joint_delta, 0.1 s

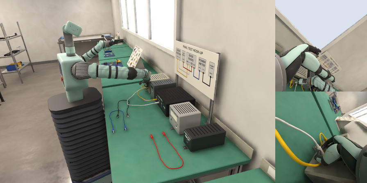R joints 77 33 -86 60 120 -38 -45, 603 -55 887, 24 -5 -97, 20 98 0, 0, tips 20 32 88, 15 50 91, 6 37 53. L joints 32 66 -1 117 121 -32 80, 464 196 1313, -2 -98 18, -100 2 3, 81, tips 13 10 103, 18 -89 104, 3 -89 105. Torso joints 295. Base. Camera -135 -1375 1553, 40 82 -42, 88 -46 -7

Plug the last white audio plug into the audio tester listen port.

R496491513469516484481500t497515491i504484490m500500500 L505498494496499499500500 B500500500
